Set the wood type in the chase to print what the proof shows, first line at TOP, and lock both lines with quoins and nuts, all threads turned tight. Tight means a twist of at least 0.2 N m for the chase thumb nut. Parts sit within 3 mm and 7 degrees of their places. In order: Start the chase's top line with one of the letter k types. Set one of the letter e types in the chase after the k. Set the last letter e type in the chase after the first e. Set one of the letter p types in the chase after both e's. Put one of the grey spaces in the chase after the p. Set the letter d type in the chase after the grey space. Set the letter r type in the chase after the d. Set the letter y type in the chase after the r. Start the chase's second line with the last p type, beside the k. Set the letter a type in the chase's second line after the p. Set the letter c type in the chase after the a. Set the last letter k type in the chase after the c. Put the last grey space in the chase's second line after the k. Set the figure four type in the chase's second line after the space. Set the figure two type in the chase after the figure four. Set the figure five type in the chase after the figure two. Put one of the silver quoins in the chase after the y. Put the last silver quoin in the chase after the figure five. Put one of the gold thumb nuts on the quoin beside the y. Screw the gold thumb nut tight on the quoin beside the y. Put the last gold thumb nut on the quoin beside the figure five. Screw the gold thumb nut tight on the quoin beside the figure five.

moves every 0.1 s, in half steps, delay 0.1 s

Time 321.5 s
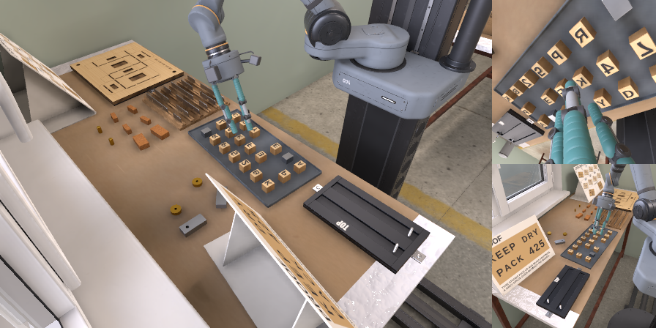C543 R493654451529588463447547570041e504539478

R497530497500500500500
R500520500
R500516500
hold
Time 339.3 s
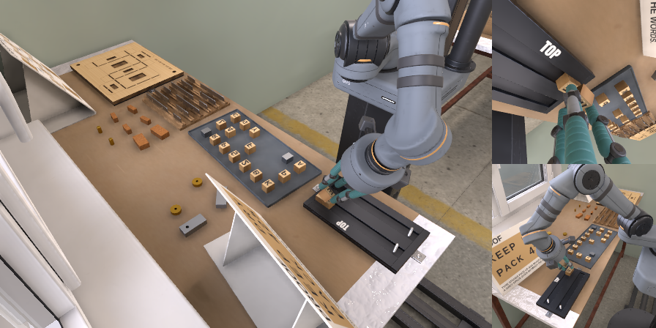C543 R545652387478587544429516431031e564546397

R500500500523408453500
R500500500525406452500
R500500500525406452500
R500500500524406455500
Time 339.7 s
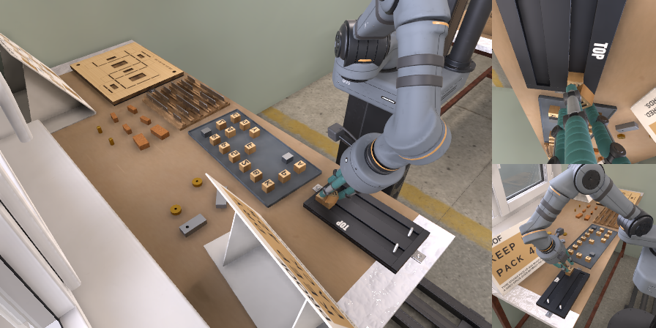C543 R545652387478587543502545411031e564546397

R501502497523412458500
R507510491514446474500
R510520488
R507524491
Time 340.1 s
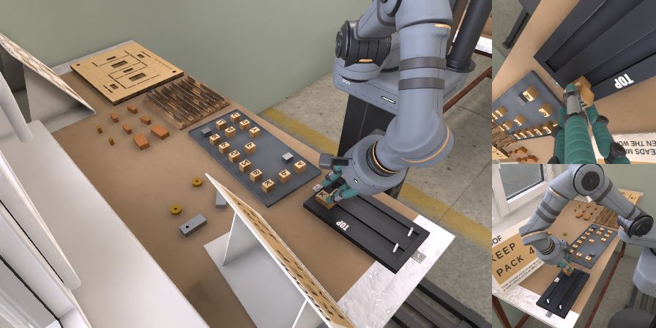C543 R546653386477587544563547438031e565547396

R503524497
R502514499
R500504500
hold
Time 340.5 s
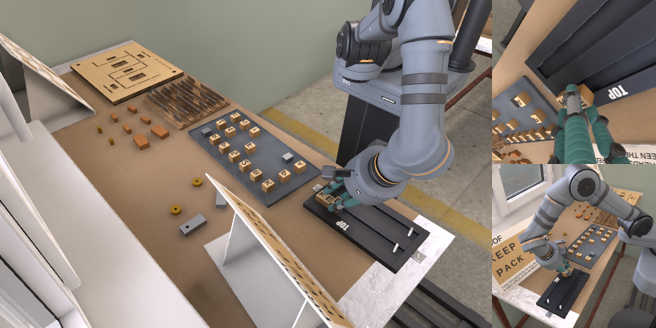C543 R547657385477587544563547438031e565550393

hold
R503506501499498498500
R503512501497498497500
R501512502
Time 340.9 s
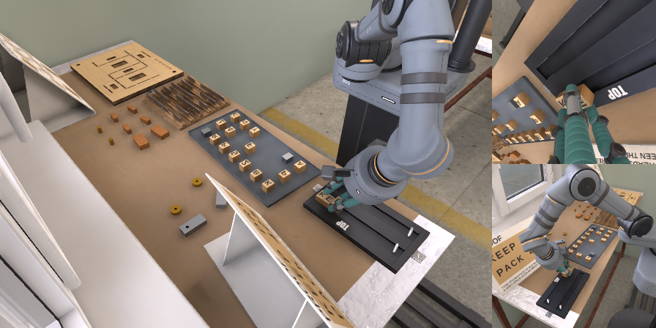C543 R547658385478587543564547438031e565549394

R498506501
R497504499498500501500
R497502499495500504500
R499502503490500512500
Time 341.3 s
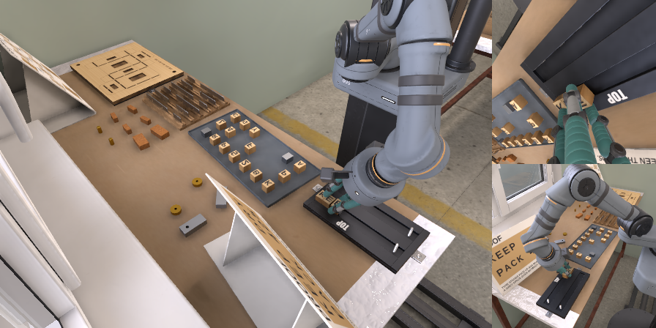C543 R547660385478588542564545438031e565550394

R499504504483500519500
R499506504488500513500
R497508503
R495508504
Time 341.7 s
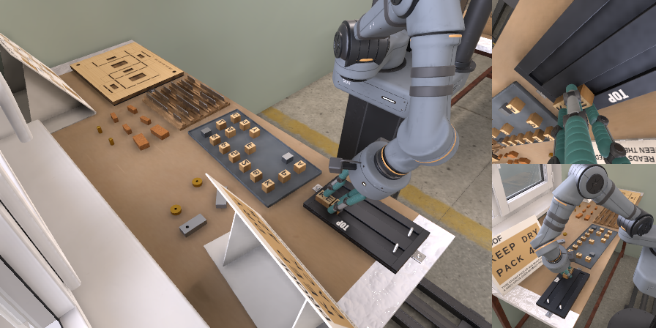C543 R548660386469589533560545434031e569547397

R496504501500500500510
R496502501499500503508
hold
hold
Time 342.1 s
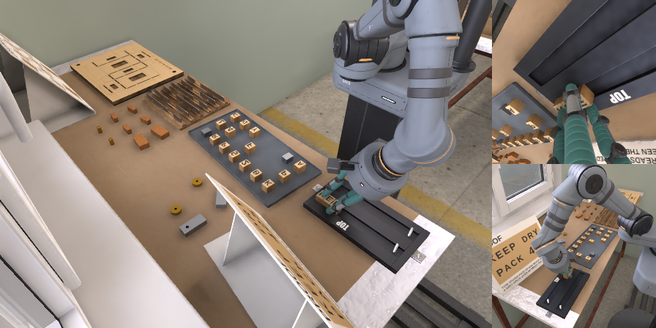C543 R547661386469589533559545434036e568547397

R499498503
R493476509
R483454517502502499500
R459458540502504499500
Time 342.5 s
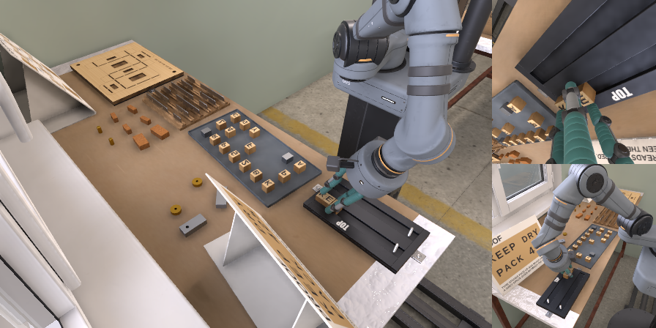C543 R546659387469589533559546434039e568545398

R435478562502506499503
R424492571503506501500
R424498571503506501500
R429502567503506501500
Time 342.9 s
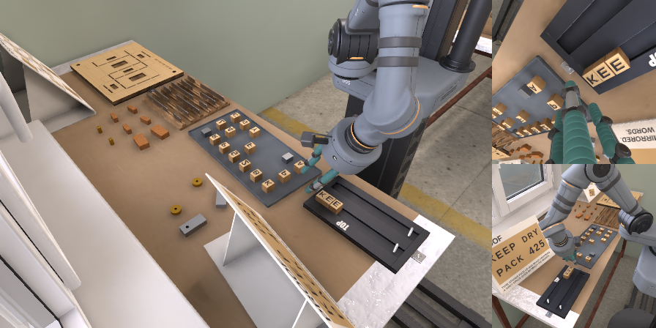C543 R534653399471589535557546432042e558539408

R435504560503506501500
R451512546
R469518531500502500500
R486514514
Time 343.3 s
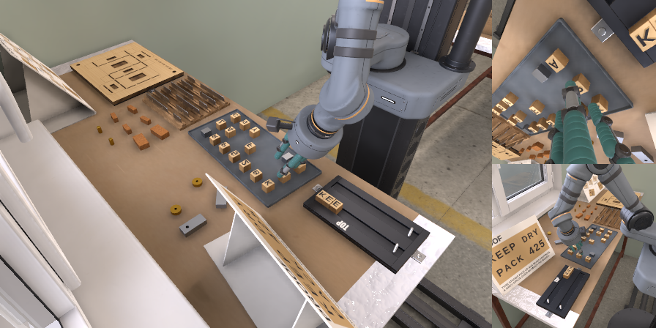C543 R520654412472588537554547430042e548538414

R497504503
hold
hold
R506504500
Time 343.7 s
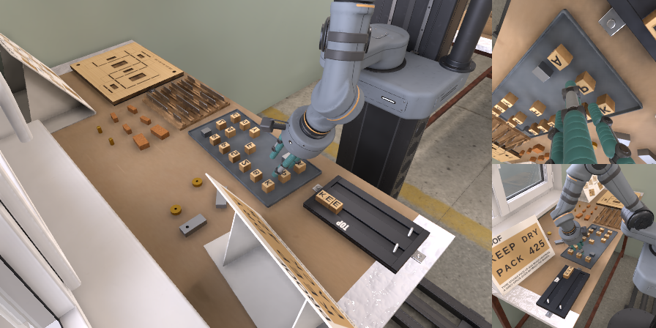C543 R518656414472589537554547430042e546539414

R511510500
R508518499
R504524499e497518491
R500522500
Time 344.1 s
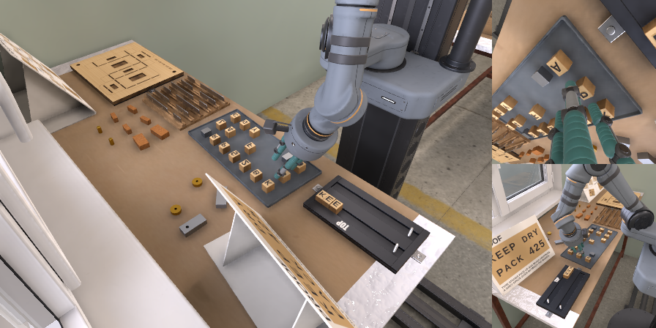C543 R519658414472588537554547430042e547540413

R498516501
R500508500
hold
hold
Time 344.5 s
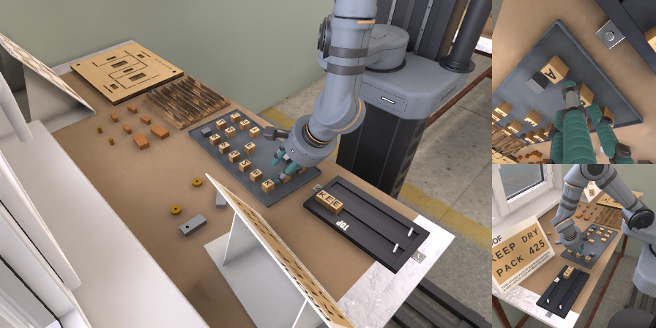C543 R519662414472588537554547430042e546543411

R500500500498500501487
hold
R500500500500500500500
hold
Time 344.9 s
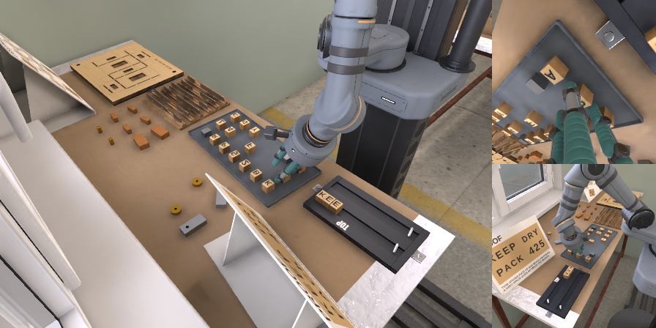C543 R519662414472589537554546430036e546543411

R500496500500500500494
R503470497
R510446492502498499500
R533446469505498496500
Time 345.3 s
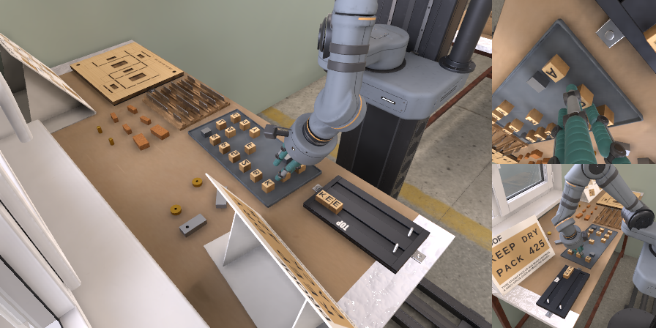C543 R519659413472589537554546430031e547541413

R556462443506496493505
R569482426506496493500
R572496424507496495500
R573500426504496494500
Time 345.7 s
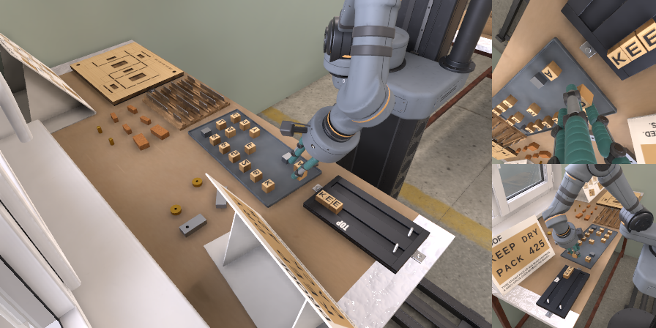C543 R530650402474588539558546433031e554538411

R573502426504494492500
R566508431504494494500
R558516438502496495500
R540528458501498496500
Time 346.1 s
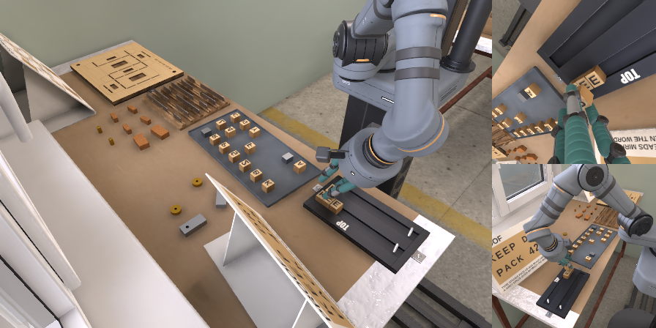C543 R546651387476588542562547437031e564545399

R518538480
R504528494499500498500
hold
hold
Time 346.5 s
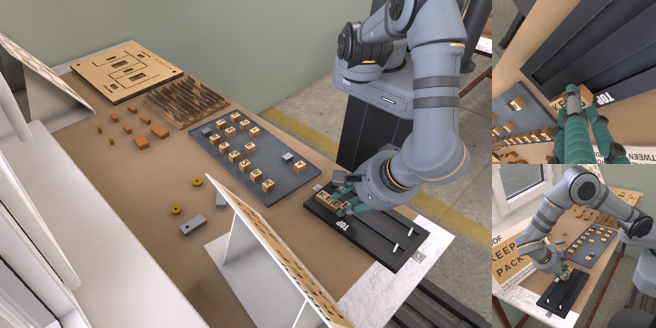C543 R551658381478588543563546438031e568551392

hold
R500500500
hold
R500504500
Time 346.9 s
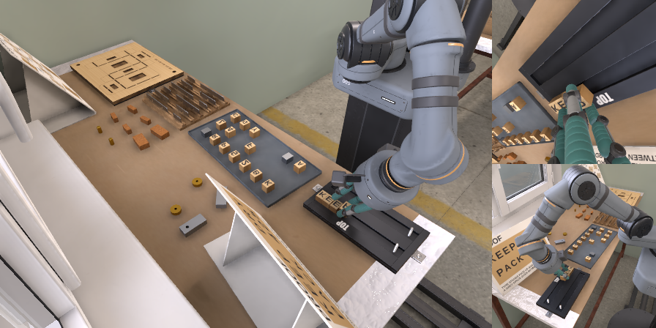C543 R551657381478588542564546438031e568551392

R500510500503498501500
R500510500
R499508498
R497504499498500501500
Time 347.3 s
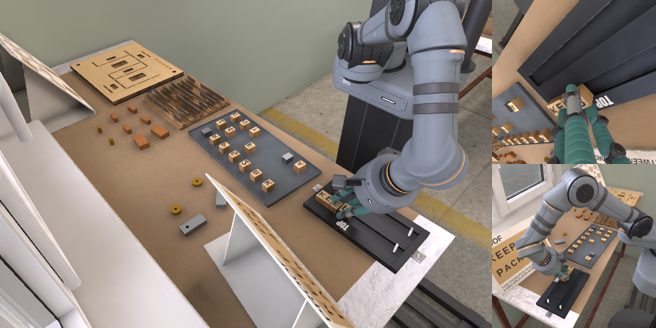C543 R551659381477587543564547439031e568552391

R496502501495500504500
R499502503488500513500
R501504504483500519500
R499506504488500513500
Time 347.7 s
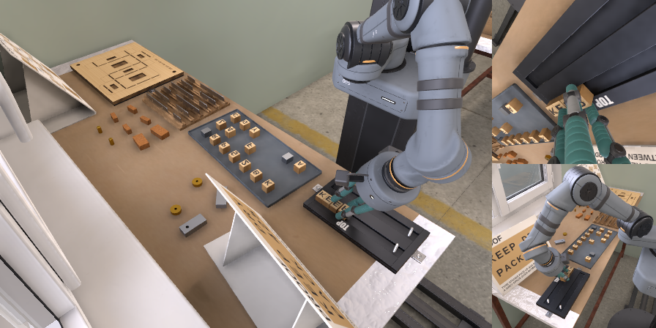C543 R551660381471588538561547436031e570551392

R495508504
R495506504
R497504503500500500510
R497502503501500502508
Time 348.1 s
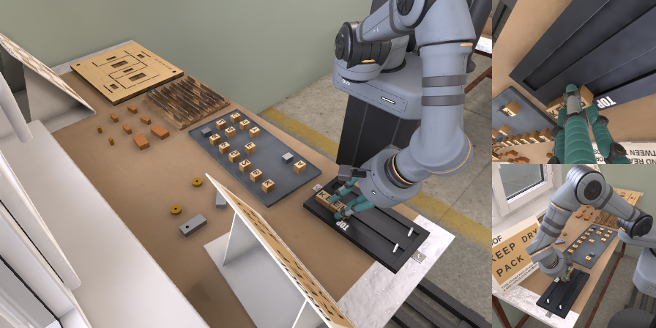C543 R551661382468588535559547434031e571550394

hold
hold
R498498501
R496478506500500500500
